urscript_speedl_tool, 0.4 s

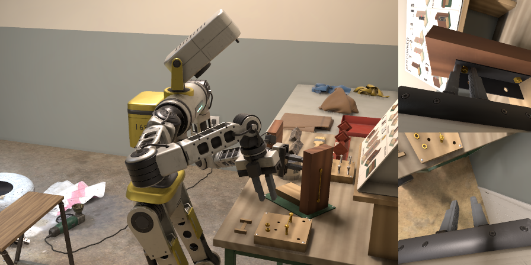R 185 614 1213, 30 95 -7, 85 -30 -43, 24. L 371 682 1583, 87 1 -49, -1 100 0, 18. Base. Camera 1667, 0 33 94, 100 0 0

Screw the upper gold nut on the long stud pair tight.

speedl(in_tool([0.000, 0.000, 0.000, 0.00, 0.00, 0.00]), a=5) # right
rq_move(199) # right
speedl(in_tool([-0.007, -0.002, 0.003, -0.46, 0.01, -0.98]), a=5) # left
rq_move(192) # left
set_base([0.000, 0.000, 0.000])
